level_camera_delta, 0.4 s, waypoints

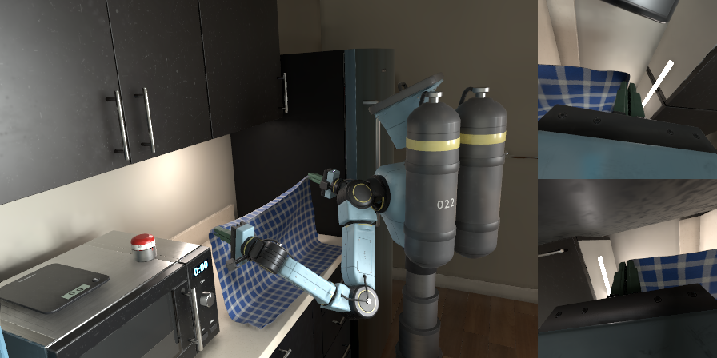R 149 462 1724, -72 -18 67, -14 98 11, 2. L -184 475 1195, -76 -17 63, 12 -99 -12, 2. Camera 1678, -2 26 97, 100 7 0

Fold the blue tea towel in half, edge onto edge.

R490560510499500499498 L480550515494500494498
